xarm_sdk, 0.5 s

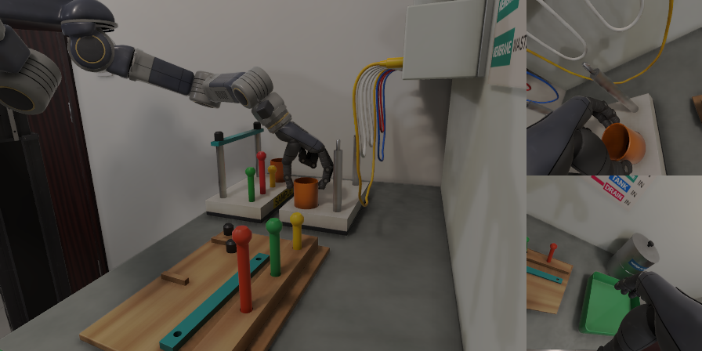R 543 -105 338, 0 0 -100, 100 0 0, 96, tips 15 -12 123, 21 106 124, 4 106 125, -13 107 122, -28 104 102. L 578 439 93, -1 -1 -100, -72 -69 1, 55, tips 15 -11 125, 24 -81 125, 7 -81 125, -10 -43 56, -22 -41 51. Base. Camera 1027 -134 312, -69 68 -27, 71 71 -4
right.set_servo_cartesian([543.4, -104.6, 338.4, -179.8, 0.1, 90.0])
right.set_gripper_position(850)
right.move_thumb(14.9, -12.0, 123.1)
right.move_index(21.1, 105.6, 124.2)
right.move_middle(3.9, 106.3, 125.3)
right.move_ring(-12.5, 106.7, 121.6)
right.move_little(-28.1, 104.4, 102.2)
left.set_servo_cartesian([578.0, 439.4, 92.9, 179.3, 0.0, -46.5])
left.set_gripper_position(483)
left.move_thumb(15.1, -11.3, 124.6)
left.move_index(24.3, -80.8, 125.1)
left.move_middle(6.5, -80.9, 125.2)
left.move_ring(-10.1, -43.4, 55.7)
left.move_little(-21.8, -41.4, 50.7)
base.move(0.0, 0.0, 0.0)

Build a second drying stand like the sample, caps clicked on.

right.set_servo_cartesian([543.0, -104.7, 338.5, -179.8, 0.1, 90.0])
left.set_servo_cartesian([580.7, 382.7, 155.1, 179.6, 0.3, -56.7])
left.set_gripper_position(319)
left.move_thumb(15.2, -21.8, 124.7)
left.move_index(23.4, -71.9, 125.1)
left.move_middle(6.5, -71.2, 125.2)
left.move_ring(-10.2, -40.4, 65.7)
left.move_little(-20.8, -39.4, 59.7)
base.move(0.1, -0.1, 0.0)
